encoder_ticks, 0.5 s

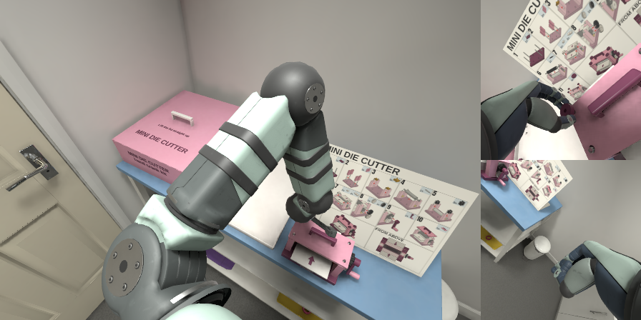R joints 148 23 -52 120 -48 -7 -61, 393 -412 243, -1 0 -100, 94 35 -1, 0, tips 18 37 68, 15 38 104, 5 37 62, -9 34 56. L joints 123 11 16 121 37 30 31, 469 243 135, 0 0 -100, -89 -46 -1, 20, tips 14 -21 104, 20 -53 106, 5 -54 105, -8 -36 47. Torso joints 839. Base. Head 54 46. Camera 102 64 754, 40 57 -72, 81 -58 0
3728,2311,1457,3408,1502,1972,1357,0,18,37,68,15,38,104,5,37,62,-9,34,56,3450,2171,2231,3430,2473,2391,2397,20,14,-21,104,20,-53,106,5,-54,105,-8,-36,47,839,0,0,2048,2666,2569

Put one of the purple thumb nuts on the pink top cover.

3728,2311,1458,3408,1502,1972,1357,0,19,37,67,14,39,104,5,37,62,-9,34,56,3426,2167,2228,3416,2469,2402,2398,5,15,-30,102,19,-49,104,5,-50,104,-8,-36,48,839,0,0,2048,2665,2569
